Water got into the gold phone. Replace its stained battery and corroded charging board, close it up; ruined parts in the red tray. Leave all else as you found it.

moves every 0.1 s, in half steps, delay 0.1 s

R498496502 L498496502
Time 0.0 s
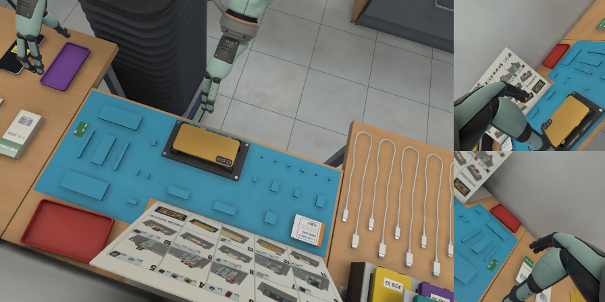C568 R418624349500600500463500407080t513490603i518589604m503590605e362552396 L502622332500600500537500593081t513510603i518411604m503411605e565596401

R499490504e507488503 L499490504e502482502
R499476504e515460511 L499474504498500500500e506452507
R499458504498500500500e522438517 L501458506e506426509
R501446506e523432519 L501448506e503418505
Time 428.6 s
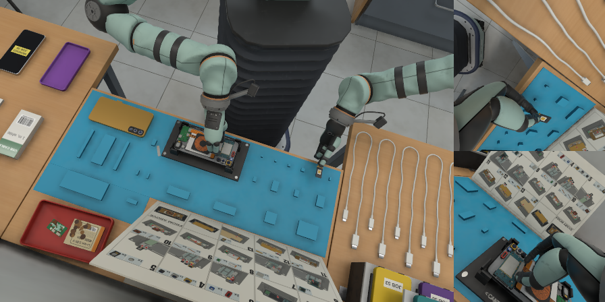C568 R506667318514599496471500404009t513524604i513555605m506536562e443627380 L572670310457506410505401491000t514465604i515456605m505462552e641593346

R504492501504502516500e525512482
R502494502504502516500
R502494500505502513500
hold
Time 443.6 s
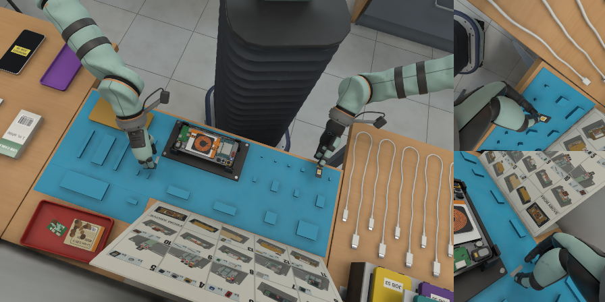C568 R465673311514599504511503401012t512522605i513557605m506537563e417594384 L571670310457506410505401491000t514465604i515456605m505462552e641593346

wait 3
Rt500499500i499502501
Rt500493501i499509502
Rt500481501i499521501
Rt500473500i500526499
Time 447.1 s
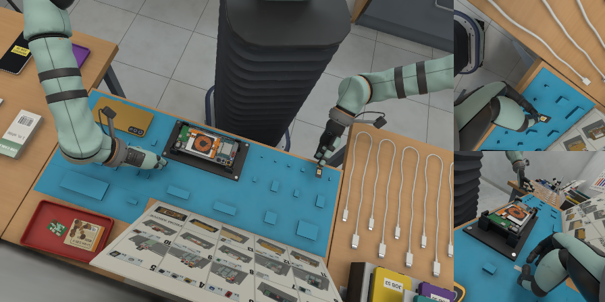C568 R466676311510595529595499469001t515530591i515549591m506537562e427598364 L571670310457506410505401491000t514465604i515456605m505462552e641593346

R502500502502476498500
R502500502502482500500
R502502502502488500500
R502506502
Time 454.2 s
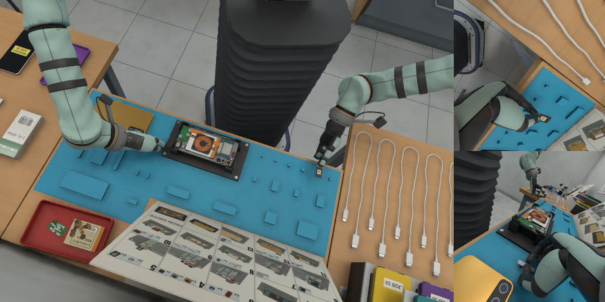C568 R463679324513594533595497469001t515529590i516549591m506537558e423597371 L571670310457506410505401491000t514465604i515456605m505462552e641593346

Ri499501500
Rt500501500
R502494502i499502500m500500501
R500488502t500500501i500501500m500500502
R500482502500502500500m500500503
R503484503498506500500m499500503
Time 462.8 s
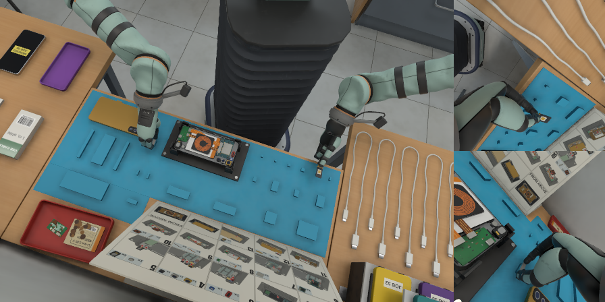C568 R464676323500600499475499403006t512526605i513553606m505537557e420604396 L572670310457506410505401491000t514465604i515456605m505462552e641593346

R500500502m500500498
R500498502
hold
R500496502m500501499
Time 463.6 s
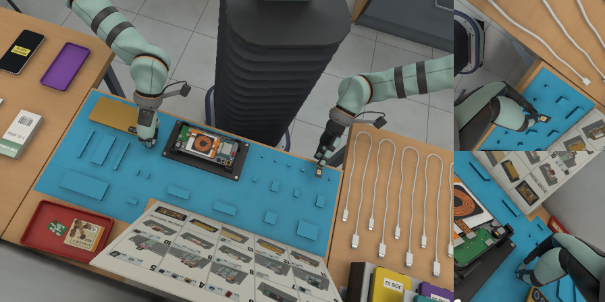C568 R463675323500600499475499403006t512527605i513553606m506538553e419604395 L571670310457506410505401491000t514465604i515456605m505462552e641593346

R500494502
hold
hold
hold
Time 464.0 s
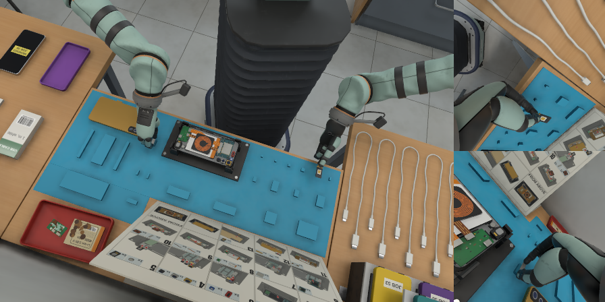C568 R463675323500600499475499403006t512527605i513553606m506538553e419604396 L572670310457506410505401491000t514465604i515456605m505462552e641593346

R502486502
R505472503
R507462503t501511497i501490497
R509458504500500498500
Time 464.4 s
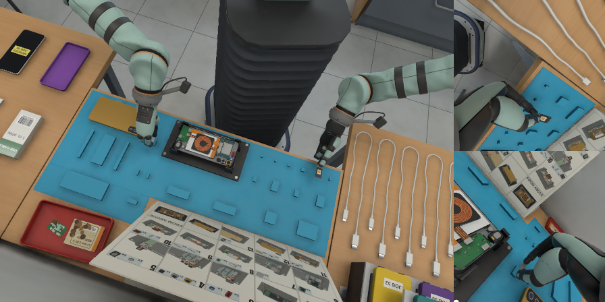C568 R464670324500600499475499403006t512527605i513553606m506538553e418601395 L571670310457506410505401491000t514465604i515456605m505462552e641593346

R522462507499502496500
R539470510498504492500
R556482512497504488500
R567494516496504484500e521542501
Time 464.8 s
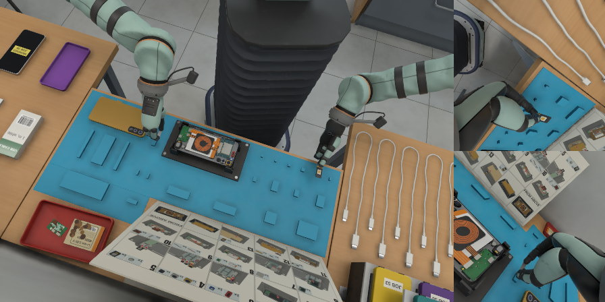C568 R472664325506600498473500404005t512527605i513553606m506538553e419604395 L571670310457506410505401491000t514465604i515456605m505462552e641593346

R568500518496504484500e525546503
R559502515495504487500t501510497e526544504
R544506513496502491500
R526510508499502494500
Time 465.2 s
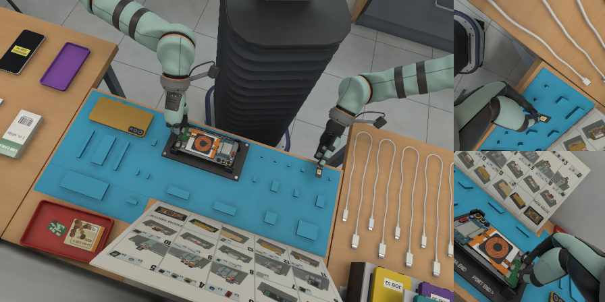C568 R485665328515599495470500405005t512527605i513553606m506538553e425613396 L572670310457506410505401491000t514465604i515456605m505462552e641593346

R513506505
hold
R500498502
hold
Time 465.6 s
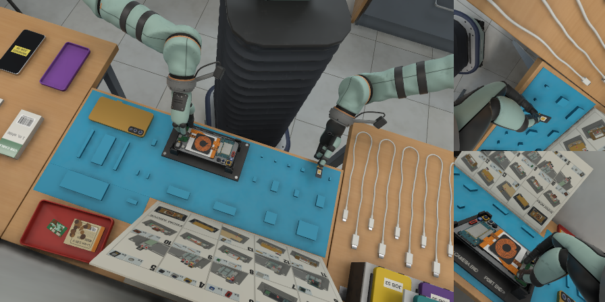C568 R487666329517598495469500405005t512527605i513553606m506538553e426615397 L572670310457506410505401491000t514465604i515456605m505462552e641593346

hold
hold
R500498500
R498498500
hold
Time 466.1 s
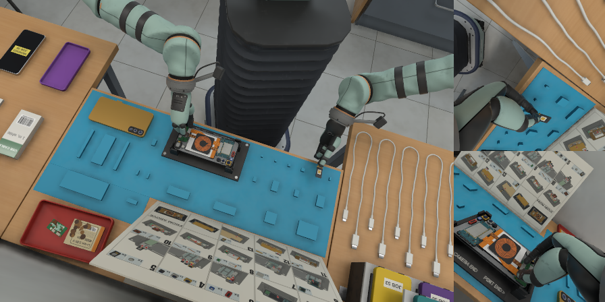C568 R486666328517598495469500405006t512527605i513553606m506538553e426614397 L572670310457506410505401491000t514465604i515456605m505462552e641593346

hold
hold
R500498502500500498500
hold
R500498502500502498500
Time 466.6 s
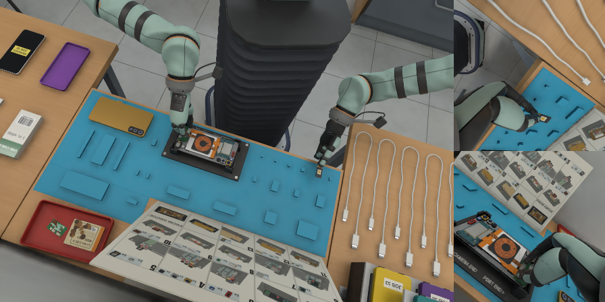C568 R486666328517598495469500405006t512527605i513553606m506538553e425614397 L572670310457506410505401491000t514465604i515456605m505462552e641593346

R500500502497502497500
R500500502
R500500502499500496500
R500500502
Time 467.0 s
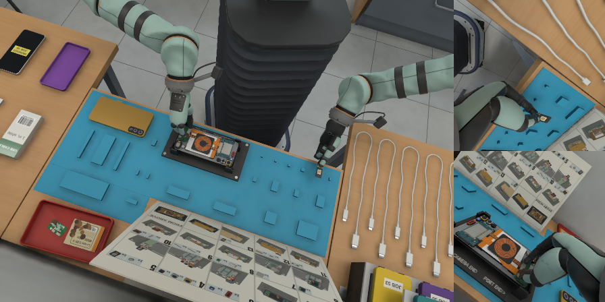C568 R486667328520598494468500405005t512527605i513553606m506538553e425614398 L572670310457506410505401491000t514465604i515456605m505462552e641593346

R500502502
hold
hold
hold
Rt501509498i501492498
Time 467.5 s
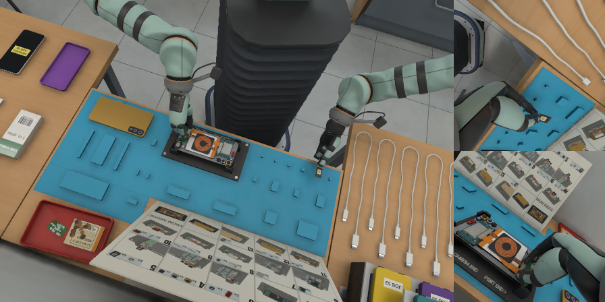C568 R486668329520598494468500405006t512527605i513553605m506538553e425614398 L572670310457506410505401491000t514465604i515456605m505462552e641593346

Rt501504499i501496499m500499504
Rt500499500i500500499m500497505
Rt501497500i500502500m500499505
hold
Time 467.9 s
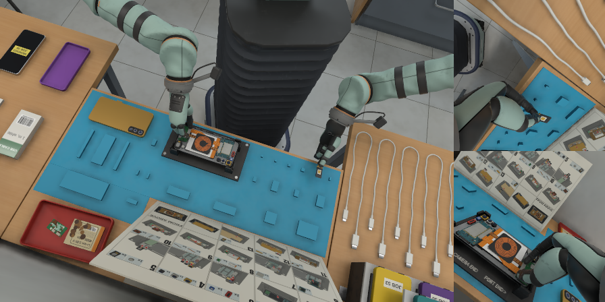C568 R486668328520598494468500405005t512527605i513553605m506536556e425614398 L572670310457506410505401491000t514465604i515456605m505462552e641593346

Rt501497499i500502500m500500502
Ri500502500m500500502
Rt500499500i500501500
R500496502i499500500m500500502
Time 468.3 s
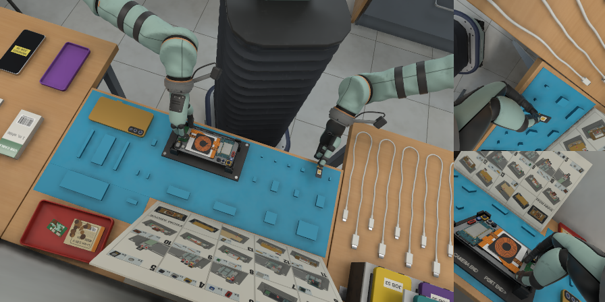C568 R486668328520598494468500405009t513524604i513555605m506536560e425614398 L572670310457506410505401491000t514465604i515456605m505462552e641593346

R500494502i500499500
R500492502t500501500m500500502
R500492502500500502500
R502492502501500506500m500501501
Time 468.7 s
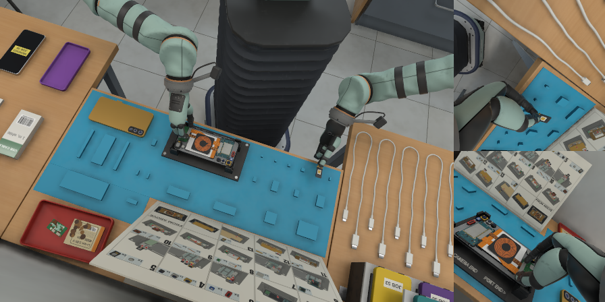C568 R486667328520598494468500405009t513524605i513555605m506536562e425614398 L572670310457506410505401491000t514465604i515456605m505462552e641593346

R502490502504498509500
R500490502504496507500
R500494502501498504500
hold
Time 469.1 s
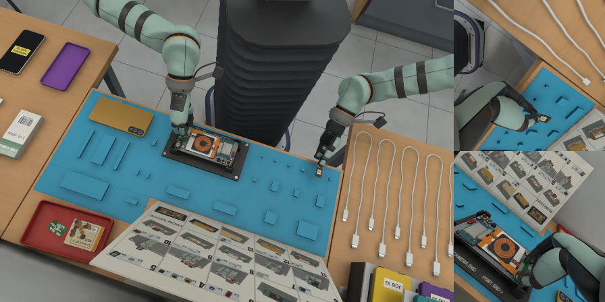C568 R486666328515599496470501405009t513524604i513555605m506536562e426614396 L572670310457506410505401491000t514465604i515456605m505462552e641593346

hold
Rt500503500i500498500
Rt500504499i500497499
Rt501515495i502485495m500500498
Rt499503500i500497500m499500500
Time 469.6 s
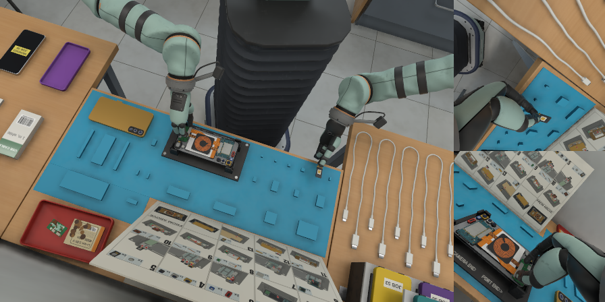C568 R486666329515599496470501405006t513526604i513553605m506536562e426614396 L572670310457506410505401491000t514465604i515456605m505462552e641593346

Rt500510497i501491497m500500499
Rt499494502i499506502m500500501
Rt501503499i501497499
R502500502500504500500t502513495i503487495m500500498
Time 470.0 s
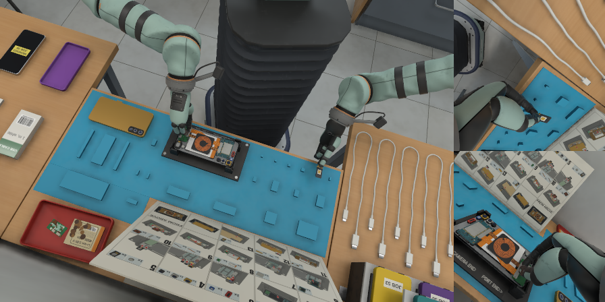C568 R486666329515599496470501405000t513532603i514547604m505537562e426614396 L572670310457506410505401491000t514465604i515456605m505462552e641593346

R502504502500508500500t500499501i500502501m500500501
R502506502t500506498i499496498m500500499
R500504502t499493502i495507502m500500502
R500500502
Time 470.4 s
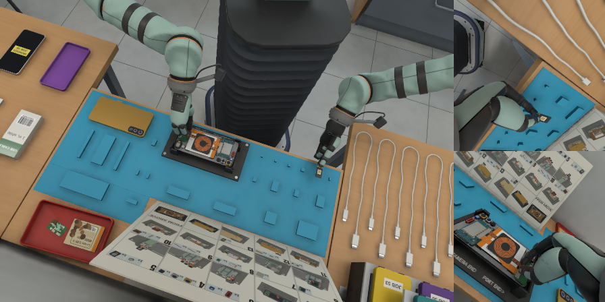C568 R486667328515599496466501406000t513535602i515545603m505537561e427616397 L572670310457506410505401491000t514465604i515456605m505462552e641593346

R500500502
R500498502500496500500
R500498502500494500500
R500498500500496500500
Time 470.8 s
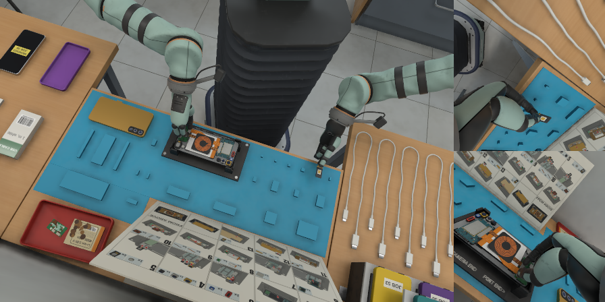C568 R486667329515599496468501405001t513529604i514550605m505537563e427616397 L572670310457506410505401491000t514465604i515456605m505462552e641593346

R500498500500496500500
Ri499501500
hold
hold
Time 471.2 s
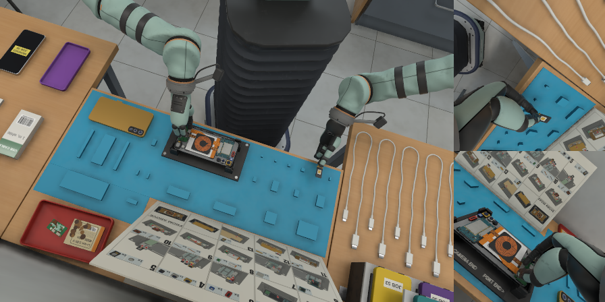C568 R486667328515599496470501404002t513529604i513550605m505537563e426615396 L572670310457506410505401491000t514465604i515456605m505462552e641593346

Rt500499501
Ri499501501
R502500502500498500500
R502504502
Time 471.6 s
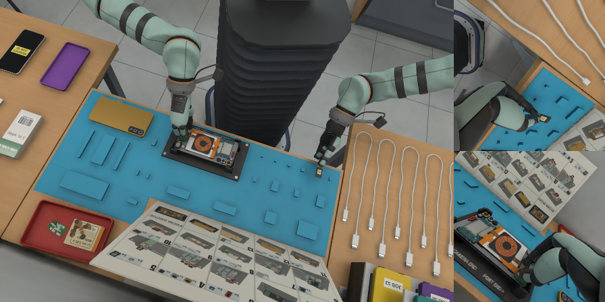C568 R486667328515599496471501404002t513529605i513549605m505537563e426615396 L572670310457506410505401491000t514465604i515456605m505462552e641593346

R500506502
R500510502i499502500
R500512502t500499500
R500514502
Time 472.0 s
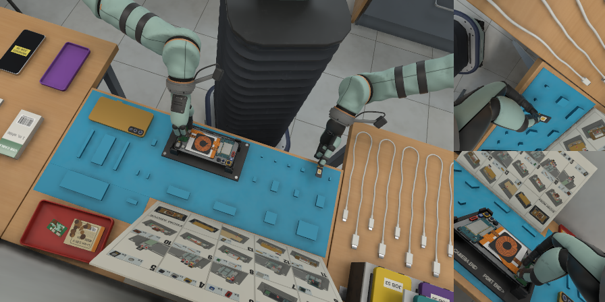C568 R486668328515599496471500404002t512528605i513549605m505537563e426615396 L572670310457506410505401491000t514465604i515456605m505462552e641593346

R500516502i499503501
hold
hold
R500510502
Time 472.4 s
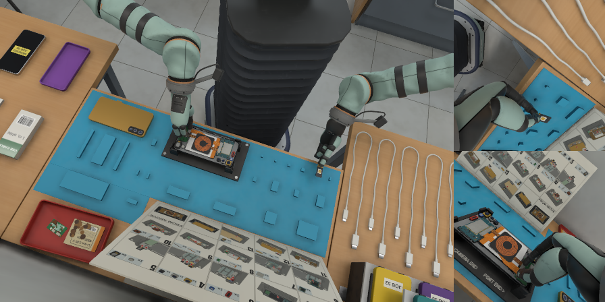C568 R486668328515599496471500404002t512529605i513549605m505537563e426615396 L572670310457506410505401491000t514465604i515456605m505462552e641593346

R500500502t501499500e499498496
R500488502i499504500e497494495
R500478502e495492495
R502476502i500500499
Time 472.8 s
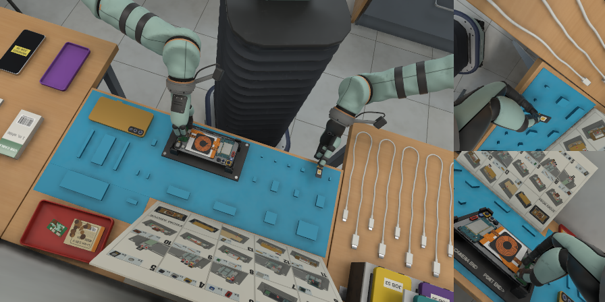C568 R486666328515599497471501404004t513528605i513552606m505537563e425614395 L572670310457506410505401491000t514465604i515456605m505462552e641593346

R503486503t499501500i500498500
hold
hold
hold
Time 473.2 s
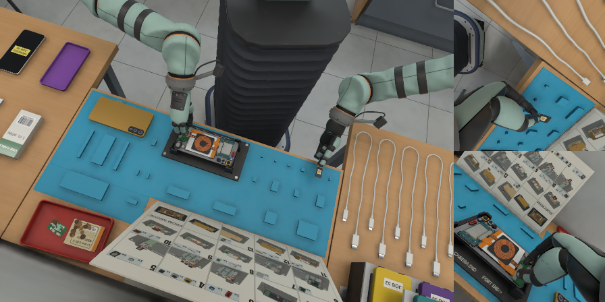C568 R486664329515599496471501404002t512529605i513551606m505537563e425613395 L572670310457506410505401491000t514465604i515456605m505462552e641593346

Rt500499500i500502500
Rt500491502i500511502m499501508
Rt500477502i501525502m498512529
Rt500467499i501531499m497531539
Rt500469497i504527496m498548532
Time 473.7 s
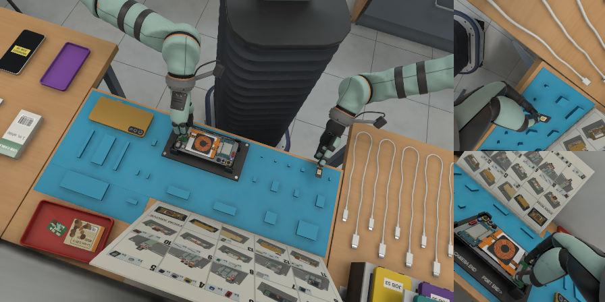C568 R486664328515599496471501404027t512515607i513568608m504540582e425613395 L572670310457506410505401491000t514465604i515456605m505462552e641593346

Ri504516497m500537515
Rm501525503
Rm501512499
hold
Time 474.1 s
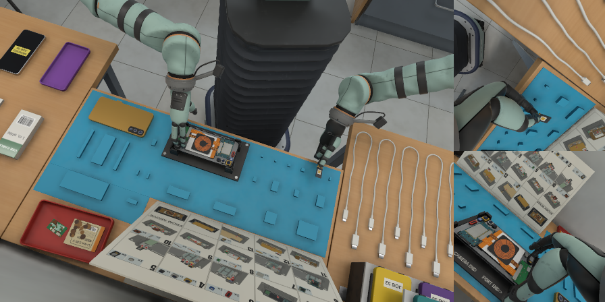C568 R486664328515599496471501404080t512490603i517588604m503585606e425613395 L572670310457506410505401491000t514465604i515456605m505462552e641593346

hold
hold
R483496506500500502500t500503501i500497501m500496500
R464494512501500504500m500496500
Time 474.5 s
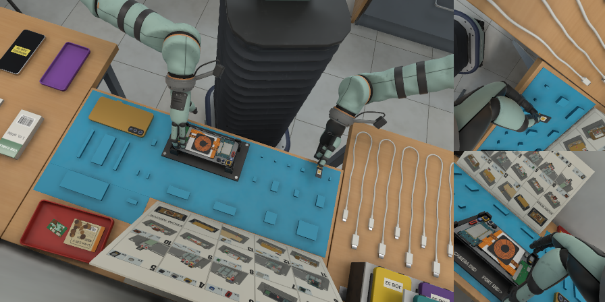C568 R486664329515599497471501404080t512489603i517589604m504590605e424612396 L572670310457506410505401491000t514465604i515456605m505462552e641593346

R443494519499500506500
R427494523500502508500
R415494525502502508500e461412525
R410494528502502508500e464400521
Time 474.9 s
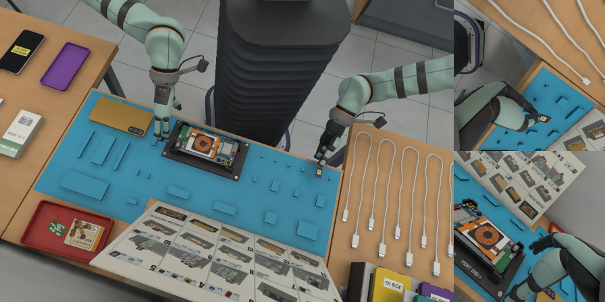C568 R472664333510599497471500404080t512492604i517586605m504586605e416597402 L571670310457506410505401491000t514465604i515456605m505462552e641593346

R408492529502502510500
R410494527502500510500
R417496525502500510500
R425502523502502510500
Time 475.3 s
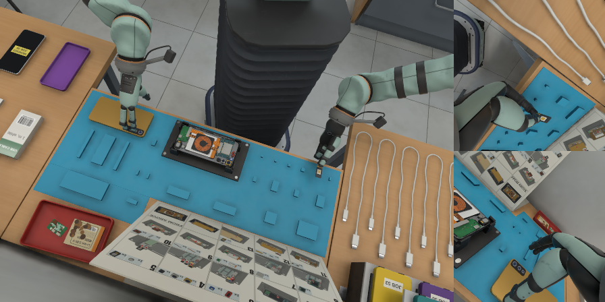C568 R451663338504600498470500405080t512492604i517586605m504586605e412576405 L571670310457506410505401491000t514465604i515456605m505462552e641593346

R447518518
R468536511499500504500
R485540507
R495534505
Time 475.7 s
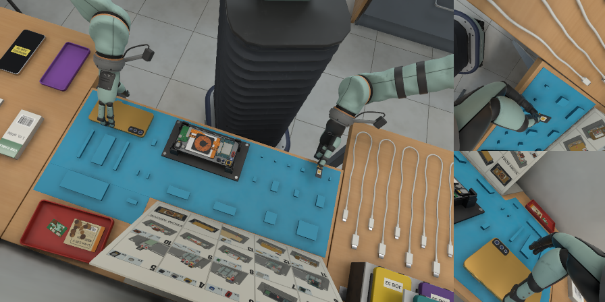C568 R440669341500600499470499405080t512492604i517586605m504586605e412578408 L571670310457506410505401491000t514465604i515456605m505462552e641593346

R500518502
R502504502
R502498502
hold
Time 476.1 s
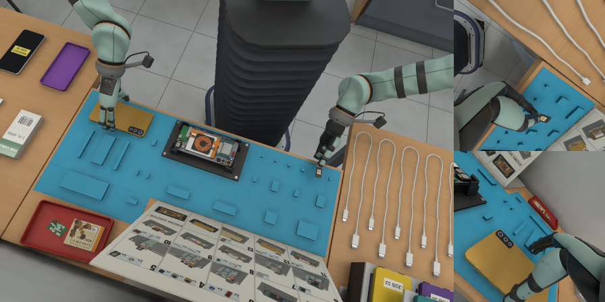C568 R440673341500600499470499405080t512492604i517586605m504586605e412581409 L571670310457506410505401491000t514465604i515456605m505462552e641593346

hold
hold
R503506503500502500500
R503516503
R503518503e504520499
